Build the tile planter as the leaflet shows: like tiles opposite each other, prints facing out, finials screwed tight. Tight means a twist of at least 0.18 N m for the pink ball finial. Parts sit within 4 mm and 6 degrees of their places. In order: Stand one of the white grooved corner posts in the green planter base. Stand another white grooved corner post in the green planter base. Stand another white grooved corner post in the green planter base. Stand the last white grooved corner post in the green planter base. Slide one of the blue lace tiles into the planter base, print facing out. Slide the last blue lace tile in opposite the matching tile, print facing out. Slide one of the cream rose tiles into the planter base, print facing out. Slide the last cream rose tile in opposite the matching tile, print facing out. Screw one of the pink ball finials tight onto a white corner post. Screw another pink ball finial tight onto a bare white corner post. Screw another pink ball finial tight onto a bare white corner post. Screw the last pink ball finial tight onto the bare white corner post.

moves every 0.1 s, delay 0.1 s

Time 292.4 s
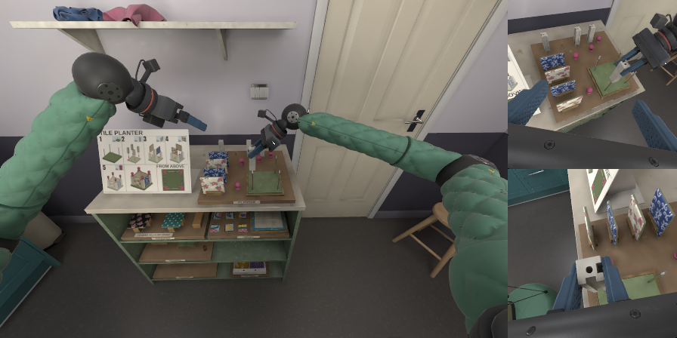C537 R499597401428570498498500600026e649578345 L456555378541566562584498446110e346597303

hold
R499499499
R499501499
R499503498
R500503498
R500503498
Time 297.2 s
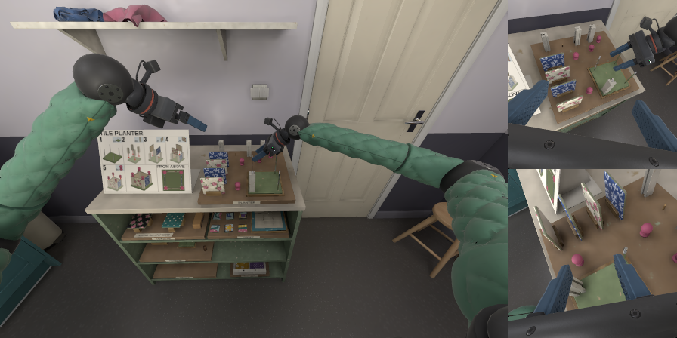C538 R504608419432569524533501594055e651580343 L456555378541566562584498446110e346598303

R494497529500519500500
R494499529500518500500
R494500528501518500500
R495500529501519500500
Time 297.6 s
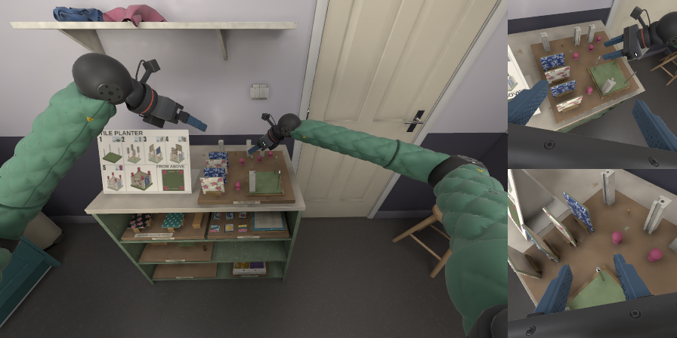C537 R502608434443569544561501579055e643581349 L456555378541566562584498446110e346598303

R495501528501519500500
R495502528501519500500
R496504528500519500500e472506517
R495505528500519500500
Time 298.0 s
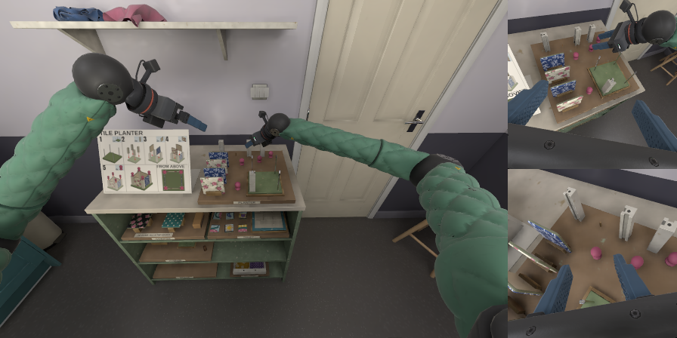C537 R500609445455569557579501562055e634583355 L456555378541566562584498446110e346598303

R495506527501519499500
R496509527501519499500
R496511527500519500500
R496513527500519500500
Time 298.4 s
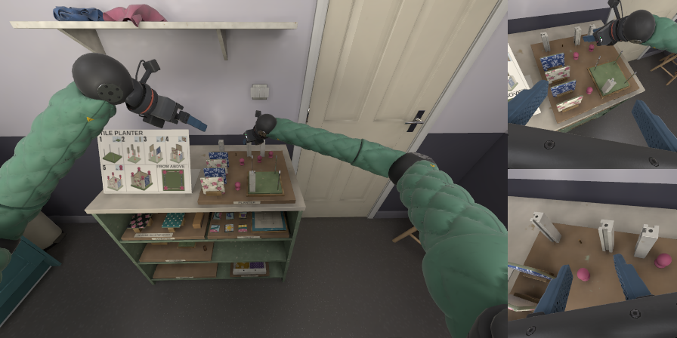C538 R498614460476569568594500533055e622587361 L456555378541566562584498446110e346598303

R497514526501518500500
R497515524501518500500e463509513
R497514520501515499500
R498510514500510499500
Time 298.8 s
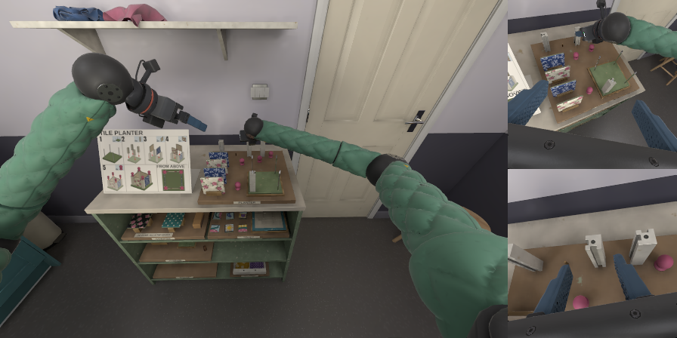C538 R497620470492568572599500510055e608590366 L456555378541566562584498446110e346597303

R500507507500506500500
R501502502
R501499500500501500500
hold
